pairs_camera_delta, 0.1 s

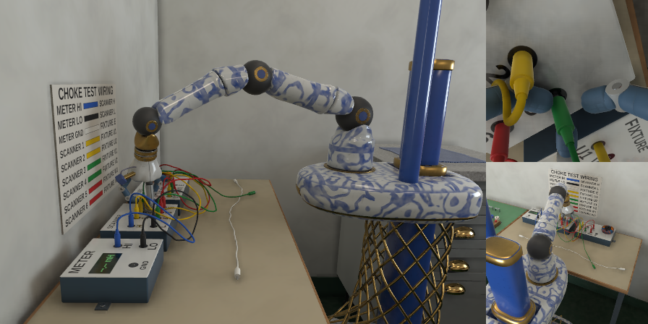R -286 119 1056, -16 89 43, -51 -45 73, 26, tips 0 -21 133, 18 11 133, -19 11 132. Base. Camera 1210, 3 -98 -21

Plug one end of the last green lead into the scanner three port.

position x=+0 y=+0 z=-1 rotation rx=-0.4 ry=+0.0 rz=-0.2 grip=-1 thumb thumb_x=+0 thumb_y=+0 thumb_z=+0 index index_x=+0 index_y=+0 index_z=+0 middle middle_x=+1 middle_y=+0 middle_z=+0 | base forward=+0 left=+0 turn_left=+0.0
